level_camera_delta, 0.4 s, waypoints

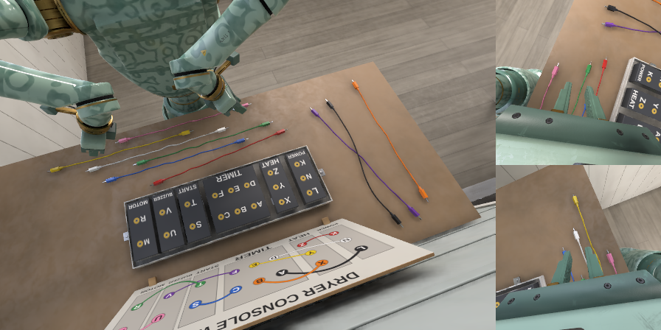R -432 570 282, -53 84 -9, -17 0 98, 26. L -36 572 415, 45 87 22, 47 -2 -88, 26. Base. Camera 1534, -2 93 37, 100 2 0

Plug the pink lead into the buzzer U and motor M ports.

R515570563540478536500 L511568561551520508500 B500500500
